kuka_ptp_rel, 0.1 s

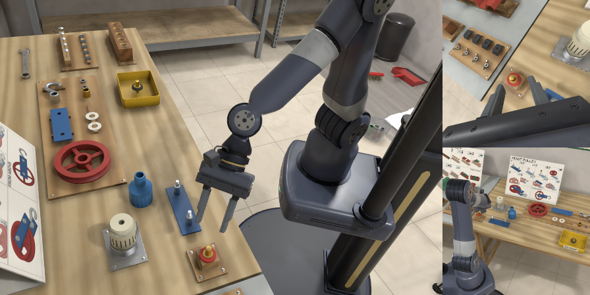R joints -42 21 110 54 28 99, 334 366 904, 11 62 -78, 98 -18 0, 45. Torso joints 412. Base. Camera 292 831 1543, 7 -74 -67, -98 -19 10

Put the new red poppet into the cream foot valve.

PTP_REL {A1 -1.24, A2 0.37, A3 -0.47, A4 -1.35, A5 -0.55, A6 1.91}
